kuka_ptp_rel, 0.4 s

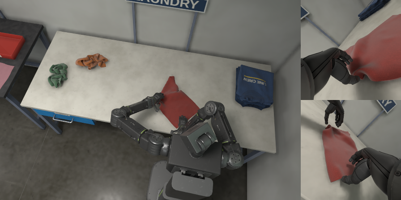R joints 94 -19 -143 110 34 -81 152, 387 70 838, 26 2 -97, 96 8 26, 47, tips 13 9 104, 17 69 106, 4 69 105, -11 68 102, -23 70 92. L joints 61 64 -96 99 26 -14 51, 537 250 849, 23 -13 -97, -84 47 -26, 47, tips 13 -10 104, 18 -69 106, 3 -69 105, -10 -68 102, -23 -71 92. Torso joints 763. Base. Camera -287 199 2467, 45 7 -89, 20 -98 2

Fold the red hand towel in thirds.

R: PTP_REL {A1 3.18, A2 8.90, A3 4.73, A4 7.16, A5 -4.59, A6 1.16, A7 -7.93}
R: GRIP(46.2)
L: PTP_REL {A1 5.16, A2 3.53, A3 -1.86, A4 5.62, A5 6.29, A6 -2.79, A7 -4.22}
L: GRIP(46.8)
